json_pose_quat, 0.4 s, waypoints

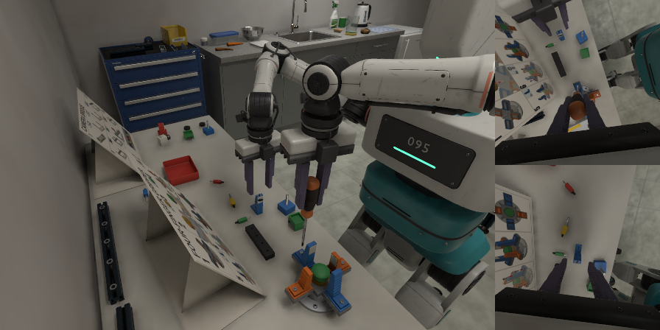R 384 -275 111, 0 0 -100, -100 3 0, 52. L 401 -53 238, 0 0 -100, -97 25 0, 30. Base. Camera 726 263 636, -40 -71 -57, -86 50 -2
{"right": {"position": [0.384, -0.275, 0.111], "rotation": [0.001, -0.696, 0.718, -0.002], "gripper": 0.052}, "left": {"position": [0.401, -0.053, 0.238], "rotation": [0.000, -0.613, 0.790, -0.002], "gripper": 0.030}, "base": [0.000, 0.000, 0.000]}

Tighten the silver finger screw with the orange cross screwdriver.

{"left": {"position": [0.403, -0.053, 0.225], "gripper": 0.000}}
